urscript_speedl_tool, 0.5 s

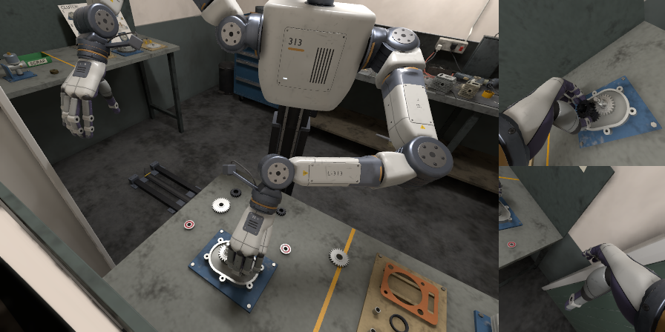R -347 336 524, 0 100 0, -18 0 -98, 96, tips 15 -12 123, 21 106 124, 4 106 125, -13 107 122, -28 104 102. L 18 531 280, 0 100 -2, 43 2 90, 36, tips 15 -22 124, 21 -73 126, 4 -72 125, -12 -66 122, -28 -67 109. Base. Camera 607, 4 66 75, 100 -7 0

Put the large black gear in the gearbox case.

speedl(in_tool([0.000, 0.000, 0.000, 0.00, 0.00, 0.00]), a=5) # right
rq_move(0) # right
set_thumb([0.000, 0.000, 0.000]) # right
set_index([0.000, 0.000, 0.000]) # right
set_middle([0.000, 0.000, 0.000]) # right
set_ring([0.000, 0.000, 0.000]) # right
set_little([0.000, 0.000, 0.000]) # right
speedl(in_tool([0.000, 0.002, 0.037, 0.00, 0.00, 0.00]), a=5) # left
rq_move(198) # left
set_thumb([0.000, 0.000, 0.000]) # left
set_index([0.000, 0.000, 0.000]) # left
set_middle([0.000, 0.000, 0.000]) # left
set_ring([0.000, 0.000, 0.000]) # left
set_little([0.000, 0.000, 0.000]) # left
set_base([0.000, 0.000, 0.000])
